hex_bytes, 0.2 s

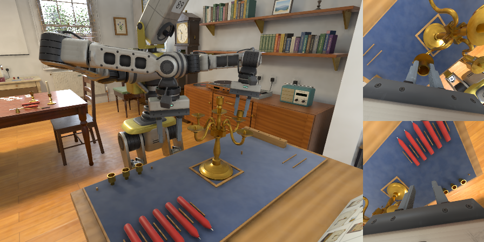R -38 263 569, 0 100 0, -98 0 -22, 43. L 234 265 796, -13 98 -11, -95 -10 29, 26. Base. Camera 1316, 0 35 94, 100 1 0

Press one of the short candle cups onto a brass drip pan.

8008008008008008009BD826827771870778801FFF800800800
